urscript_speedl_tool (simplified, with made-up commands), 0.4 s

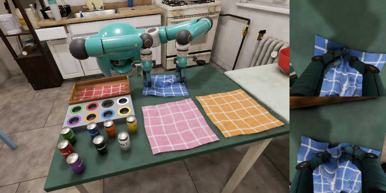R -12 463 720, -1 100 -1, -13 1 99, 37, tips 0 -29 146, 12 25 146, -12 25 146. L 175 465 744, 1 100 -1, 7 -1 -100, 6, tips 0 25 144, 12 2 145, -12 2 145. Base. Camera 480, -4 61 79, 100 6 0

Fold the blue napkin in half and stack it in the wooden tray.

right: speedl(in_tool([-0.001, 0.001, 0.001, 0.00, -0.01, 0.00]), a=5)
right: rq_move(12)
right: set_thumb([0.000, -0.050, 0.001])
right: set_index([0.000, 0.094, -0.018])
right: set_middle([0.000, 0.095, -0.018])
left: speedl(in_tool([0.000, 0.000, 0.000, 0.00, 0.00, 0.00]), a=5)
left: rq_move(32)
left: set_thumb([0.000, 0.049, -0.001])
left: set_index([0.000, -0.129, -0.020])
left: set_middle([0.000, -0.129, -0.020])
set_base([0.000, 0.000, 0.000])
